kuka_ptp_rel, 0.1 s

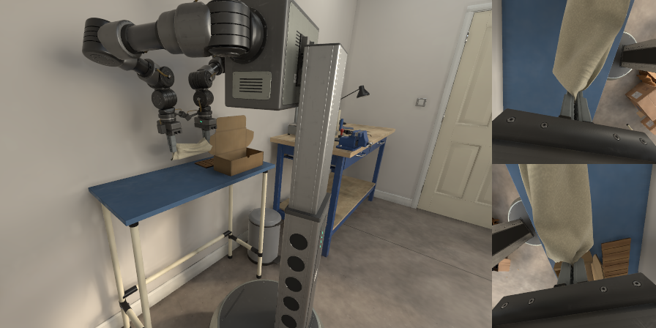R joints 92 10 -116 112 -69 -7 114, 418 -106 174, 0 -7 -100, 97 -23 1, 2. L joints 89 13 -110 102 -65 -4 74, 462 71 174, -2 -10 -99, -97 23 0, 3. Torso joints 923. Base. Camera -257 770 431, 44 -84 -31, -88 -47 3

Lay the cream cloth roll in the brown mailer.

R: PTP_REL {A1 0.04, A2 2.17, A3 -0.39, A4 3.48, A5 -0.29, A6 -1.47, A7 1.09}
R: GRIP(0.3)
L: PTP_REL {A1 -0.30, A2 -2.22, A3 0.68, A4 0.66, A5 -0.78, A6 -0.65, A7 2.86}
L: GRIP(0.0)
